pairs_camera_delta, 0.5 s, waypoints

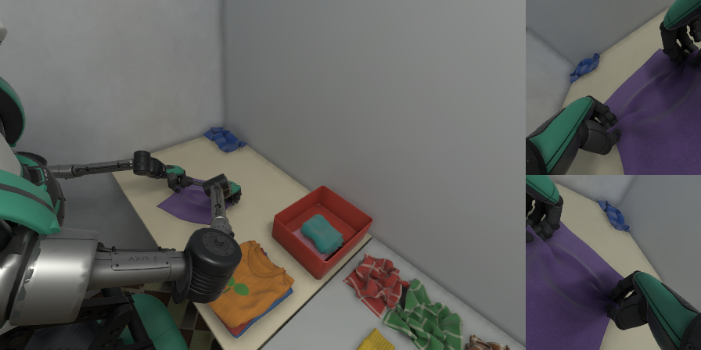R -142 107 944, -6 75 66, 20 -64 74, 5, tips 16 41 122, 21 61 125, 4 61 125, -13 57 122, -28 58 110. L -329 57 983, -6 75 65, -47 56 -69, 3, tips 17 -42 122, 21 -59 125, 3 -60 125, -12 -55 122, -28 -57 109. Base. Camera 707, 8 -77 -63

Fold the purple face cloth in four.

R: position x=+5 y=-24 z=-19 rotation rx=+0.1 ry=-0.3 rz=+0.0 grip=-5 thumb thumb_x=+1 thumb_y=+10 thumb_z=-4 index index_x=+0 index_y=-9 index_z=-3 middle middle_x=+0 middle_y=-5 middle_z=-2 ring ring_x=+0 ring_y=-1 ring_z=+0 little little_x=+0 little_y=+0 little_z=+0 | L: position x=+1 y=-27 z=-18 rotation rx=-0.1 ry=-1.1 rz=-0.2 grip=-3 thumb thumb_x=+0 thumb_y=-10 thumb_z=-4 index index_x=-1 index_y=+8 index_z=-2 middle middle_x=+0 middle_y=+5 middle_z=-2 ring ring_x=+0 ring_y=+0 ring_z=+0 little little_x=+0 little_y=+0 little_z=+0 | base forward=+0 left=+0 turn_left=+0.0
